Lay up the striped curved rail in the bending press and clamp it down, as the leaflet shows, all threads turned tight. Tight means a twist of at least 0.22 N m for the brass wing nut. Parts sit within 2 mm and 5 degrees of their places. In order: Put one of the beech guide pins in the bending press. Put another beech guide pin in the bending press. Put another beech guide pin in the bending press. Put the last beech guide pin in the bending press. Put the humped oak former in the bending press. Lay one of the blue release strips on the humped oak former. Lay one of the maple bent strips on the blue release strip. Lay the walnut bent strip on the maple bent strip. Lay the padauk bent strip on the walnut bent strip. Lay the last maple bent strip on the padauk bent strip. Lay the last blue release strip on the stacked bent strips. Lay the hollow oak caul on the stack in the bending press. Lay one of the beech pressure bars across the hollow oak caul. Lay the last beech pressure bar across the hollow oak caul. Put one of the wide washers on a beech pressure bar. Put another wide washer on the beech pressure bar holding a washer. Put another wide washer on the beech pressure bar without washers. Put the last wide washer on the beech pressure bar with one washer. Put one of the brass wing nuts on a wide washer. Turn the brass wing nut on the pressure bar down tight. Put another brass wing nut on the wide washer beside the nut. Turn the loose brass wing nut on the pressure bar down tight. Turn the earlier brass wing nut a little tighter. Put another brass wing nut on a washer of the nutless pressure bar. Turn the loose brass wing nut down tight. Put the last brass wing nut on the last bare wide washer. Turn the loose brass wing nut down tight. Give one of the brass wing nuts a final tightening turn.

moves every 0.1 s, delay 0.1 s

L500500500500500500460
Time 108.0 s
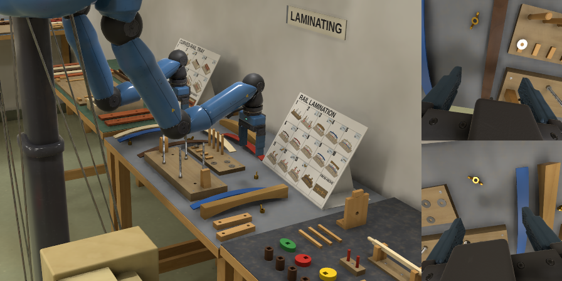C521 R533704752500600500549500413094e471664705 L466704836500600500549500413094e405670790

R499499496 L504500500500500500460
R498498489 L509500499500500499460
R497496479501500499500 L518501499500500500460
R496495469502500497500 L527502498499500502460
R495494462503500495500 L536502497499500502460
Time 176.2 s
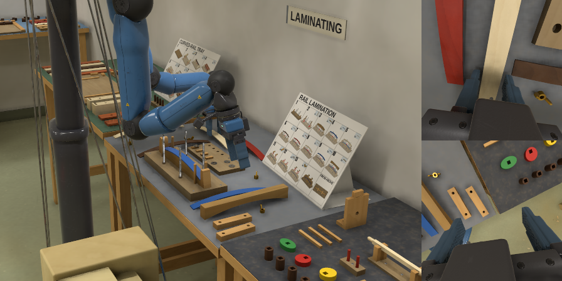C521 R520676658524596488522483404094e444661695 L502731862500600500411500454031e438657816

hold
hold
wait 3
L499492498
L498485493
L495481482
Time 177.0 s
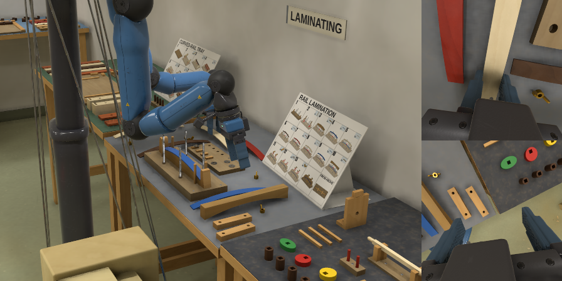C521 R520676658524596488522483404094e444661695 L502728861501600500411500454029e438657815

L491478471
L488477461
L487477455
L486477453
L486477453
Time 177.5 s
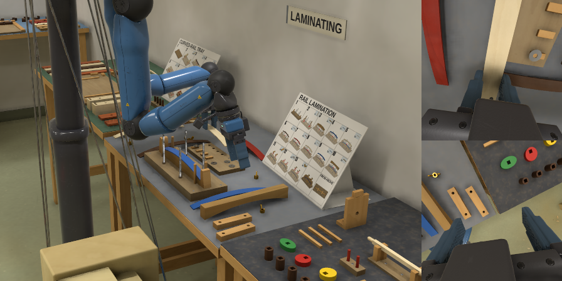C521 R520676658524596488522483404094e444661695 L496716842501600501411501454029e426660805

L486477453
L486477453499499501500
L486477452
L486477452
L486477453499500500500
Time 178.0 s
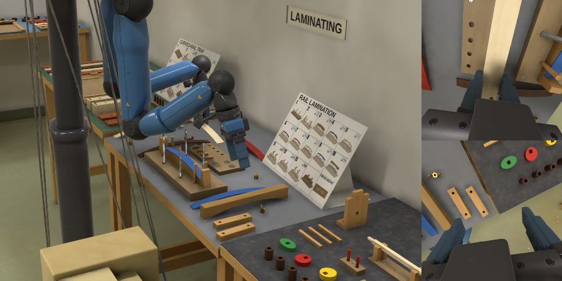C521 R520676658524596488522483404094e444661695 L488703816500600501412500453029e412660799

L487477453499500499500
L488479454499500496500
L488483454498500494500
L487491453
L487499455498499500500
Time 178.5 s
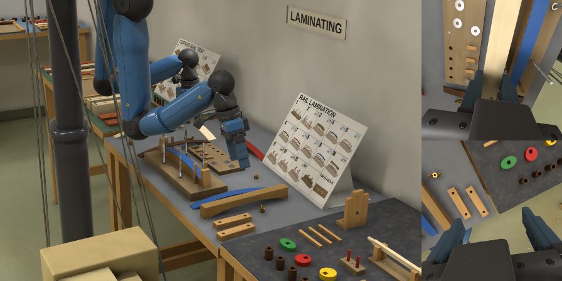C521 R520676658524596488522483404094e444661695 L480692790506600500412506453029e403659802

L489505464498499502500
L492509473499500504500
L493516477500500504500
L494521478501500504500
L495519484
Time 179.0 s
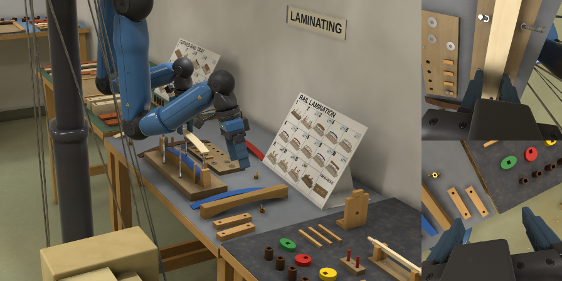C521 R520676658524596488522483404094e444661695 L475699771501600500412501452029e405660806

L497515491
L498508497
L499502499
hold
hold
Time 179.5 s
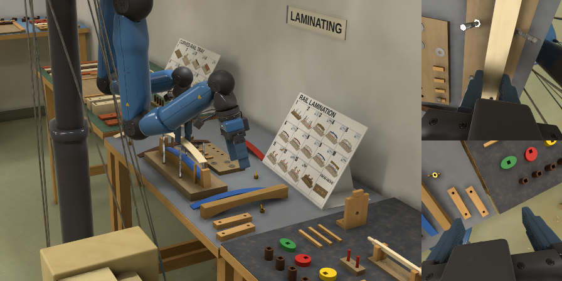C521 R520676658524596488522483404094e444661695 L474703769500600500412500452029e405659807

L501506500
L501512500
L500514500
L499514500
L499517500
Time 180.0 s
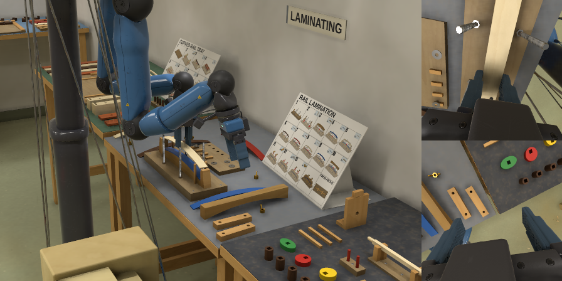C521 R520676658524596488522483404094e444661695 L474708769500600500412500452029e405659807

L500519500
L500517500
L500513500
L500507500
hold
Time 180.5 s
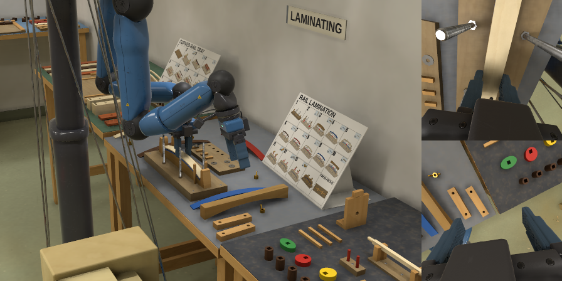C521 R520676658524596488522483404094e444661695 L474717769500600500412500453029e404659807

hold
L500499500500500500515
hold
L500500500
hold
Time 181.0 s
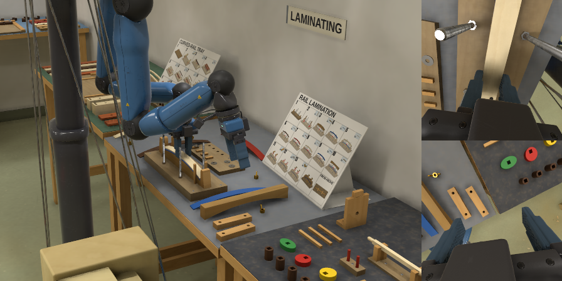C521 R520676658524596488522483404094e444661695 L474717769500600500412500453039e404659808

hold
hold
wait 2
L500492501500499500500
L500483502500498500503
L499474508500495500500
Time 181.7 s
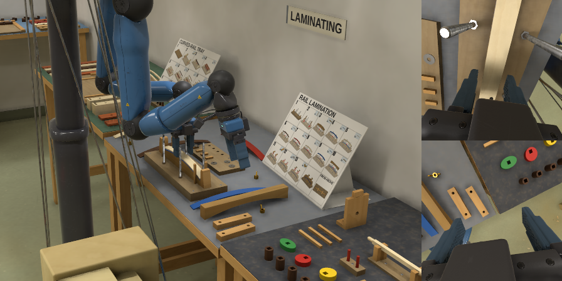C521 R520676658524596488522483404094e444661695 L474715769500600500412500452044e404659808

L498466514500491500500
L498464520500486500500
L498466524500483501503
L497476525501483501500
L497486524501483500500
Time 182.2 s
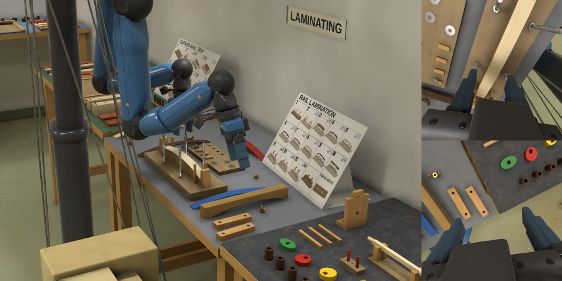C521 R520676658524596488522483404094e444661695 L473697779500600499426500433047e401659807

L498495525500483500500
L497501526500482500500
L497505526501482500500
L498507526501482500500
L497509526501482500500
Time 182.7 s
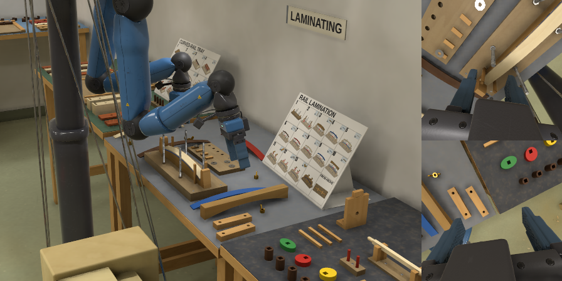C521 R520676658524596488522483404094e444661695 L472696793500600500453500412047e395658803

L497509525501483500500
L498508525500483500500
L497508526500482500500
L497509526501482500500
L498509526501482500500
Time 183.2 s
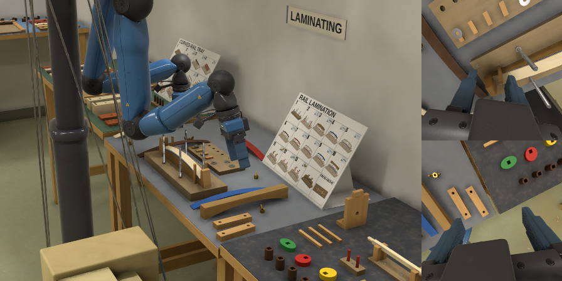C521 R520676658524596488522483404094e444661695 L470702809500600500489500401047e392657796

L498508526500482500500
L497508525500483500500
L497509525501483500500
L498508526501482500500
L498508526501482500500
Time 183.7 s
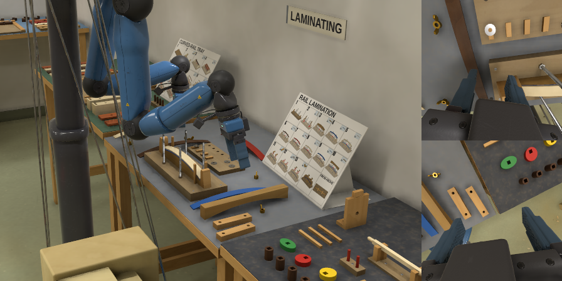C521 R520676658524596488522483404094e444661695 L469707824500600499524499403047e397658791

L497508525501482500500
L498508523500484500500
L498506520500487500500
L499504515501490501500
L499503509501494501500
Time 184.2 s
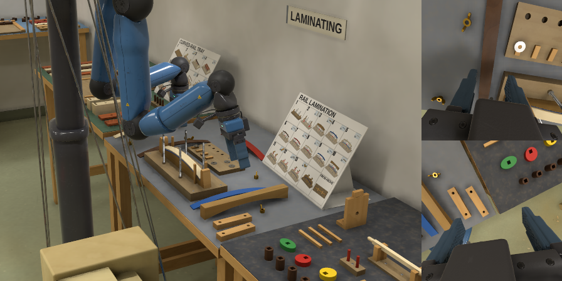C521 R520676658524596488522483404094e444661695 L468710835500600499549499413047e402659790

L499501504500497500500
hold
hold
hold
hold
L498506498
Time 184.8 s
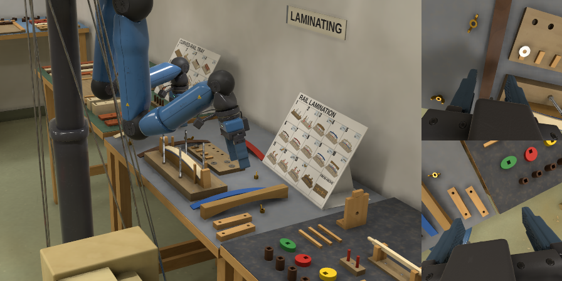C521 R520676658524596488522483404094e444661695 L468711836500600500552500415047e403659790

L495513496
L491522494
L488529493
L490530494
L494528496
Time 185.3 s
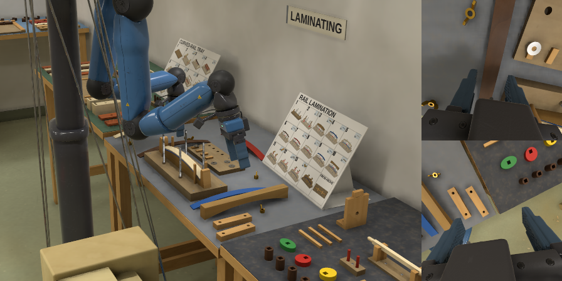C521 R520676658524596488522483404094e444661695 L463722834500600500552500415047e400658787

L497522498
L499514500
L500506500
hold
hold
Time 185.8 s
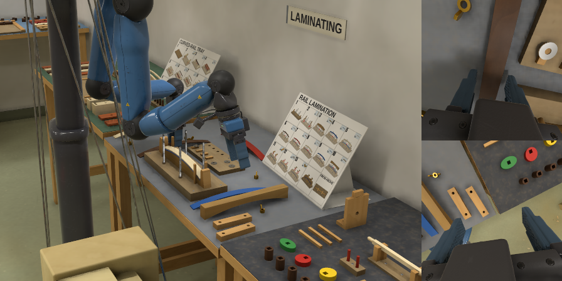C521 R520676658524596488522483404094e444661695 L462731833500600500552500415047e399658787

L500500500500500500460
L500500500500500500460
L500499500500500500460
hold
L500500500500500500460
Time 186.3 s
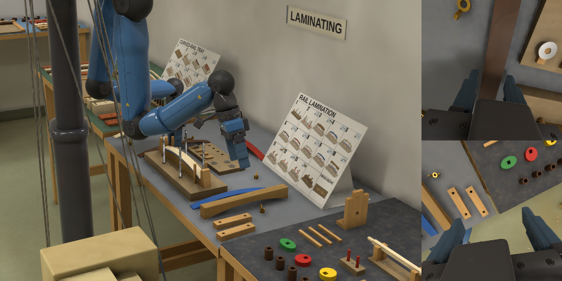C521 R520676658524596488522483404094e444661695 L462731833500600500552500415036e399658787

L500500500500500500470
hold
hold
L501493499500501500500
L501484497500503500500
L501474490500508500500
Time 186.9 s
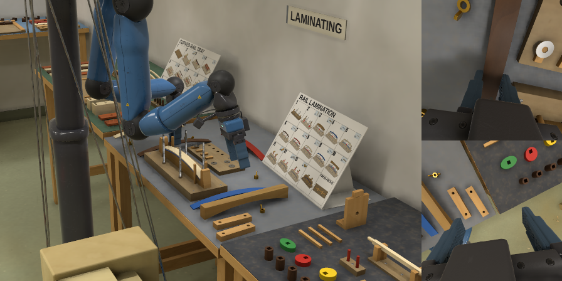C521 R520676658524596488522483404094e444661695 L463728833500600500551500414029e398658787

L503468483500512500500
L504465478500515500500
L504465476500518500500
L504469475499519500500
L504475475499518500500
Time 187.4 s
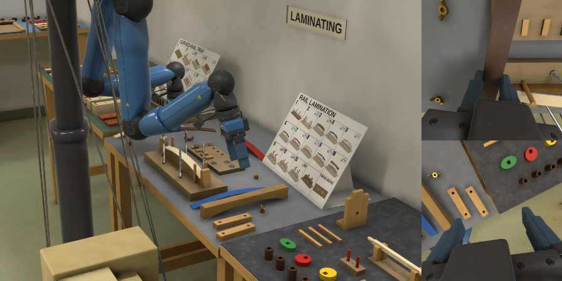C521 R520676658524596488522483404094e444661695 L464709820500600501523500403029e391656789

L505480475499518500500
L505483475499519500500
L505484474500519500500
L505485474500518500500
L505485475499518500500
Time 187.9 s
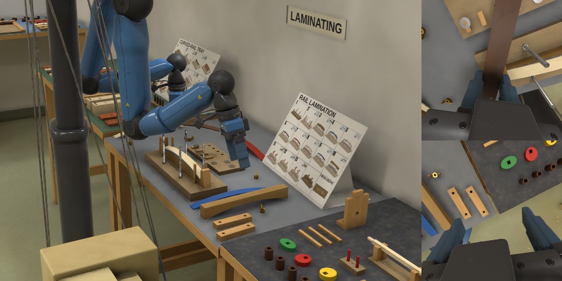C521 R520676658524596488522483404094e444661695 L467699806500600501487501401029e389656797

L505486475499518500500
L505489475500518501500
L505491476500518500500
L505493476499518498500
L505495476499518497500
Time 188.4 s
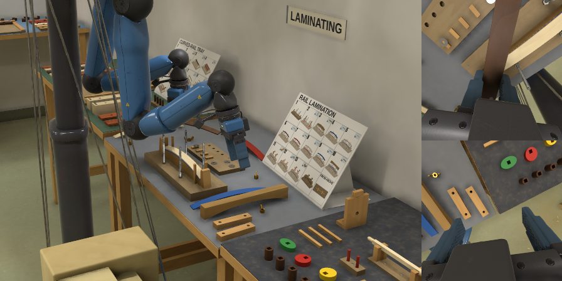C521 R520676658524596488522483404094e444661695 L470693792501600500453501412029e393657804

L505496476499517497500
L504497476499516498500
L505499476499517499500
L505501477500517500500
L504504479500515501500
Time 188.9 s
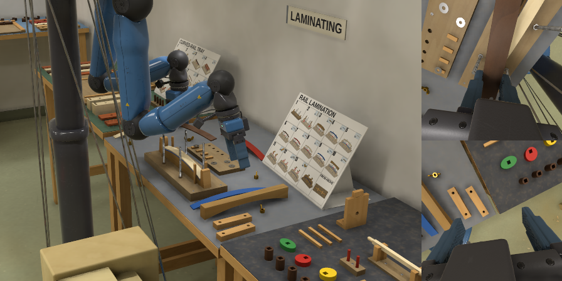C521 R520676658524596488522483404094e444661695 L472692780504600499429502429029e397658807

L503508481500514502500
L502515483501513502500
L502521484501512503500
L502520488501509502500
L501515493500505500500
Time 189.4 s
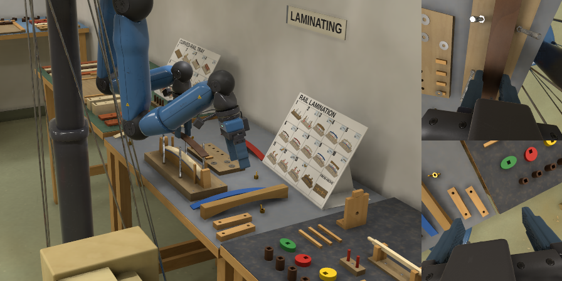C521 R520676658524596488522483404094e444661695 L474700770500600500414500450029e404659807

L500508497
hold
hold
L500505501
L500511501
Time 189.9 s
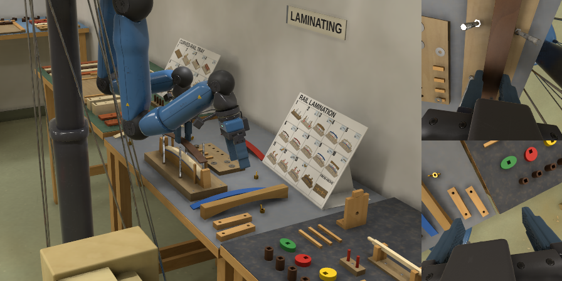C521 R520676658524596488522483404094e444661695 L474703769500600500412500452029e405659807

L500514500
L500514500
L500515500
L500517500
L500515500
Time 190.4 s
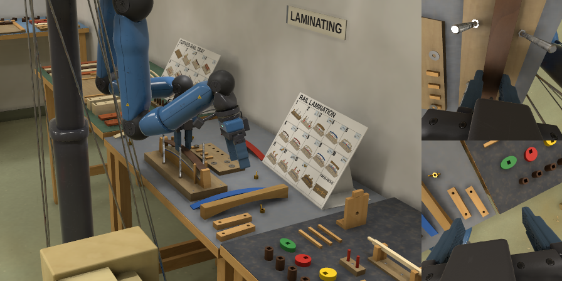C521 R520676658524596488522483404094e444661695 L474712769500600500412500452029e404659807

L500512500
L499506500
L499501500
hold
L500500500
L500500500500501500515
hold
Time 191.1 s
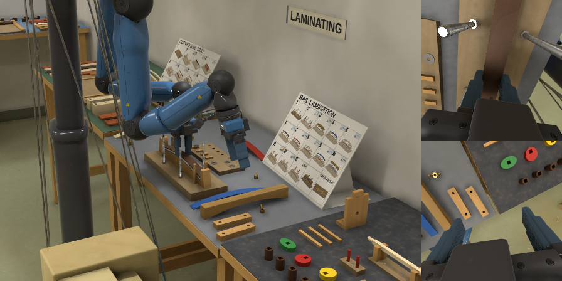C521 R520676658524596488522483404094e444661695 L474716769500600500412500452029e403659808

hold
hold
hold
hold
L501492501
L503485503
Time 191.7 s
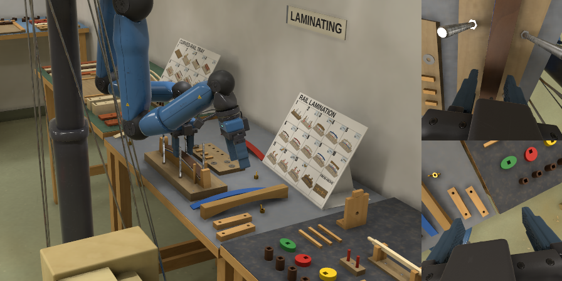C521 R520676658524596488522483404094e444661695 L474716769500600500412500453044e403659808

L508485509500500500503
L514489516
L523494525
L530498534
L534501538
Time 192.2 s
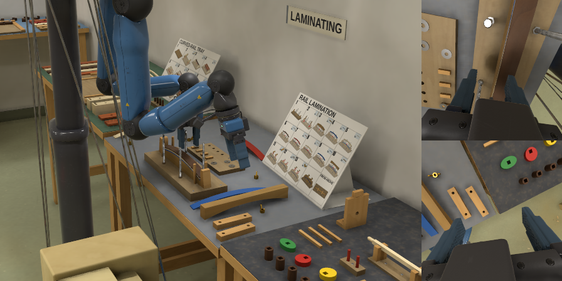C521 R520676658524596488522483404094e444661695 L480710776500600500412500453047e406660804

L536501540
L536501541
L535501541
L535500541
L536500541
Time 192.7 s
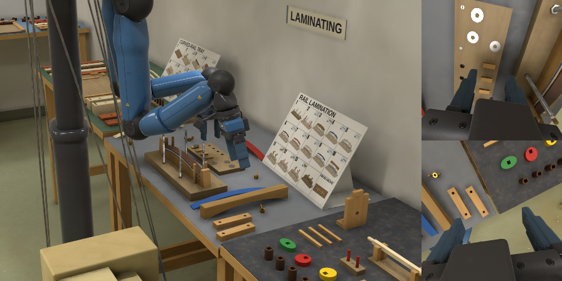C521 R520676658524596488522483404094e444661695 L500710798500600499412500453047e420660800

L536501541
L537501541
L536500540
L535500539
L533501537
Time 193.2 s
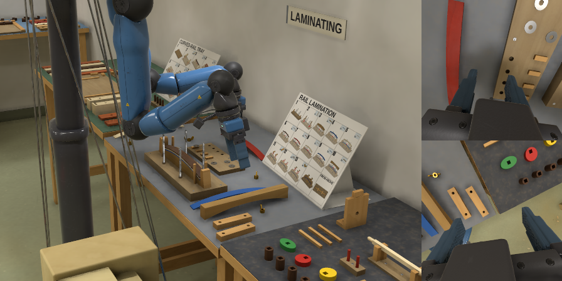C521 R520676658524596488522483404094e444661695 L522711823500600499412500453047e446655807

L529500532501501500500
L521499523
L513499514
L506500507
hold
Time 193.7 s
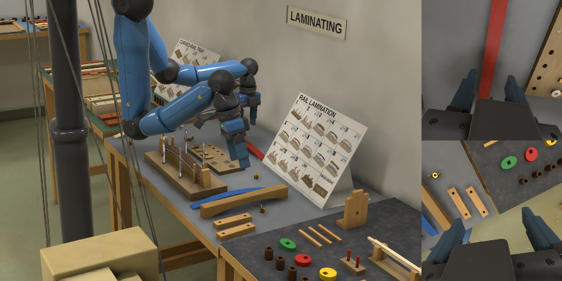C521 R520676658524596488522483404094e444661695 L534711836499600500411499453047e458650813

hold
hold
L498506502
L497513505
L494522508500499500500
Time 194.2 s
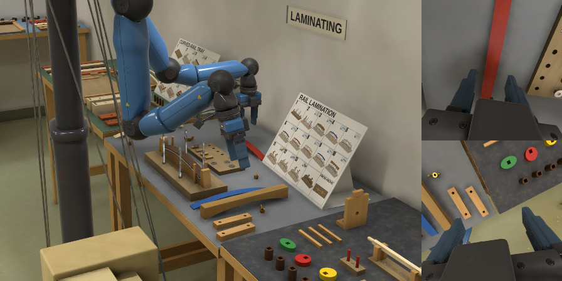C521 R520676658524596488522483404094e444661695 L534712837500600500412500453047e458650813

L493528511
L493531509
L496528506
L498521503
L500513501
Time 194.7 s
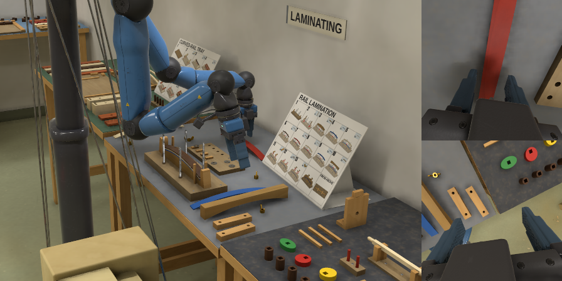C521 R520676658524596488522483404094e444661695 L531728842499600500412500453047e459649815

L500506499
hold
L499500500
L499500500500499500460
L500500500500499500460
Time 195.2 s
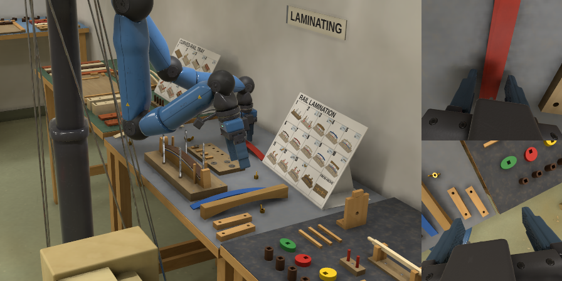C521 R520676658524596488522483404094e444661695 L531731842500600500412500453047e459649815

L500500500500500500460
hold
L500499500500500500464
hold
hold
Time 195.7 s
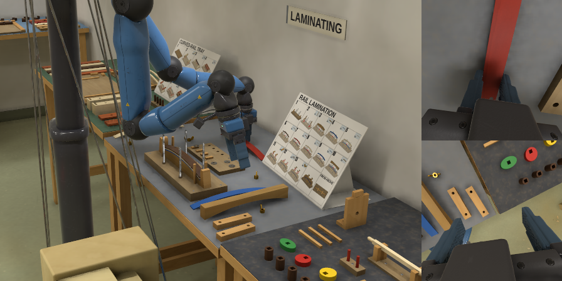C521 R520676658524596488522483404094e444661695 L531731842500600500412500452029e459649815

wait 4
L500492499
L499482499
L496472496
L494464493
L490468487
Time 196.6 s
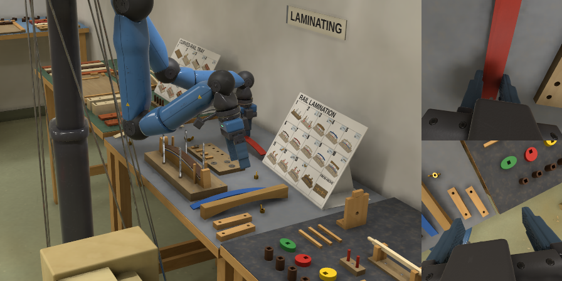C521 R520676658524596488522483404094e444661695 L530721841500600500412500452029e454652813

L485475481
L478481472
L472484463
L468485459
L467485459
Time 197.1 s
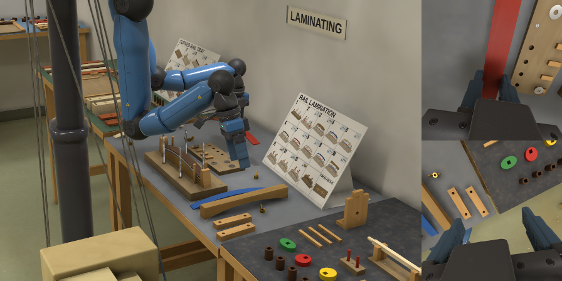C521 R520676658524596488522483404094e444661695 L520709828500600501412501452029e443657807

L467486458
L468486458
L468485458
L468485459
L469486460499500499500
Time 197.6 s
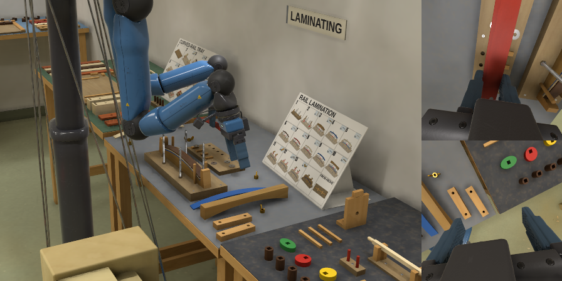C521 R520676658524596488522483404094e444661695 L502701805500600501412501452029e424660800

L471487462
L476489467498501498500
L480492472498501497500
L479494472498500497500
L477495469
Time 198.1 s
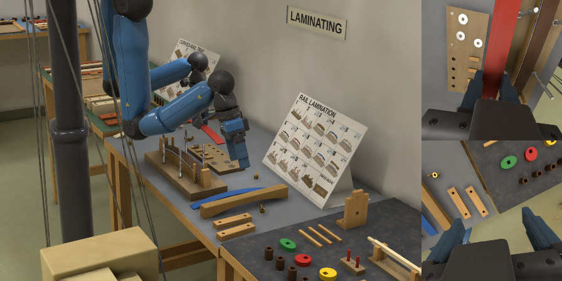C521 R520676658524596488522483404094e444661695 L486694784505600499412504453029e408660802

L479500472499500501500
L482506477499500503500
L485514482500500504500
L488521485501500504500
L492520490501500503500
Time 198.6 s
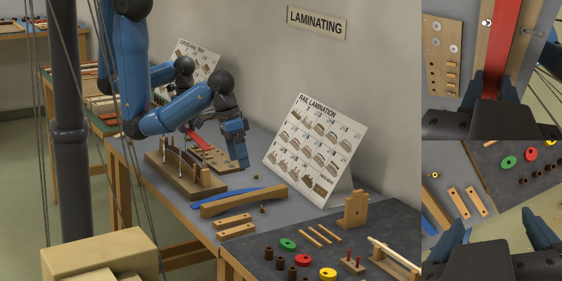C521 R520676658524596488522483404094e444661695 L476696772502600499412502452029e406660806

L495516494
L497509497
hold
hold
hold
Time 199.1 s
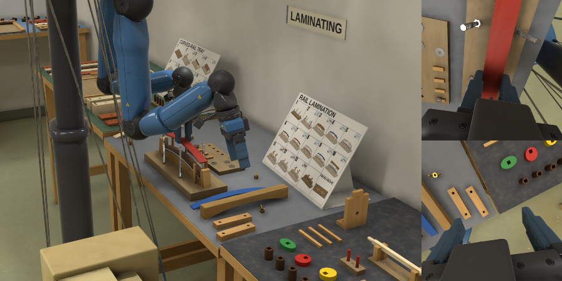C521 R520676658524596488522483404094e444661695 L474703769500600500412500452029e405659807

L500505500
L500511500
L500513500
L500512500
L500514500
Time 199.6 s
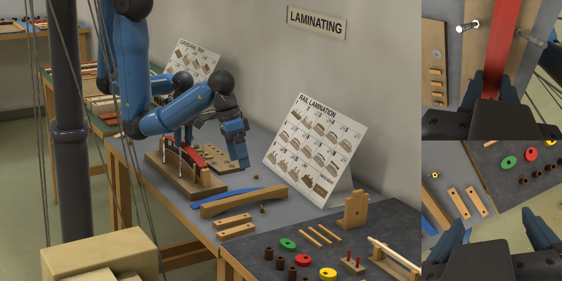C521 R520676658524596488522483404094e444661695 L474708769500600500412500452029e404659807

L500515500
L500514500
L500511500
L500505500
L500501500
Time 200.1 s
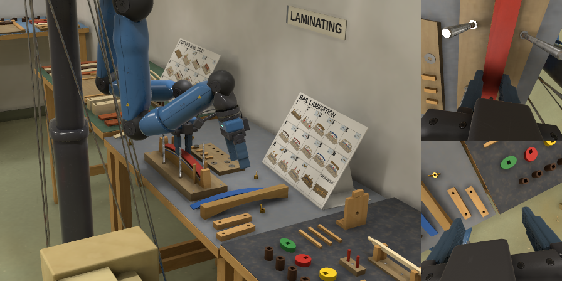C521 R520676658524596488522483404094e444661695 L474715769500600500412500452029e404659807

hold
hold
L500500500500500500515
hold
hold
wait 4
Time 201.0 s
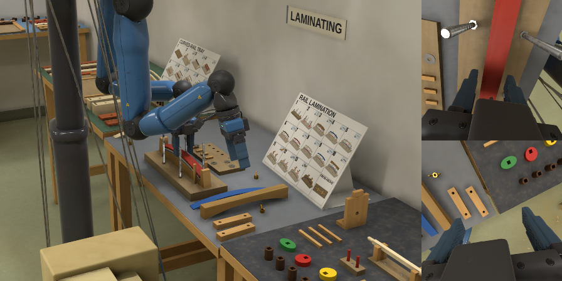C521 R520676658524596488522483404094e444661695 L474715769500600500412500452044e404659807

hold
L500492501
L499482503500499500503
L498473510500496500500
L497467518500493500500
L495466524500491500500
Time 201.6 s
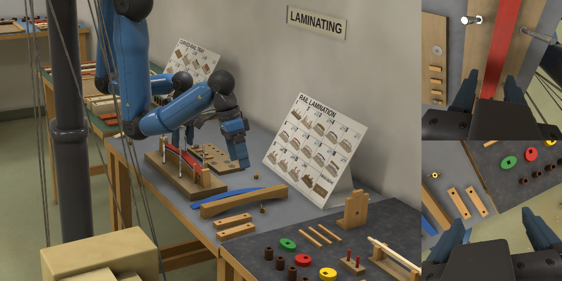C521 R520676658524596488522483404094e444661695 L473704773500600500415500447047e402659807

L494470529500489500500
L493481534501487500500
L492492539501486501500
L492501544500484501500
L492506547501482500500
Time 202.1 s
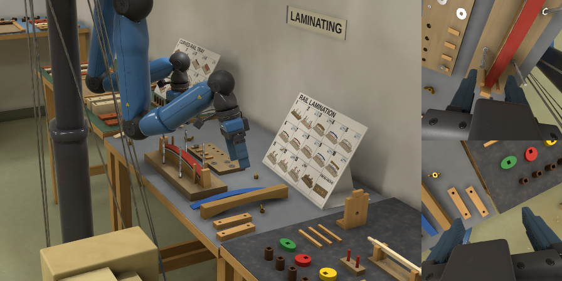C521 R520676658524596488522483404094e444661695 L470695791500600499429499430047e395658805

L491508549501482500500
L491508550501482500500
L491509550501481500500
L491509550501481500500
L491509550501481500500
